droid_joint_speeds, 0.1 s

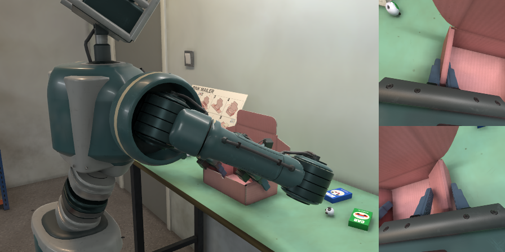R joints 61 35 -86 114 24 -75 89, 494 -75 52, 65 12 -75, -2 -99 -17, 40. L joints 73 37 -103 111 28 -71 91, 499 122 23, 63 0 -78, -1 -100 -1, 9. Torso joints 377. Base. Camera -277 -779 504, 56 79 -25, 82 -58 -1

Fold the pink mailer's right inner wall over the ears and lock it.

[0.10, -0.32, -0.18, -0.20, -0.03, -0.55, -0.22, 0.62, 0.00, 0.00, 0.00, 0.00, 0.00, 0.00, 0.00, 0.94, -0.001, 0.000, 0.000, 0.00]
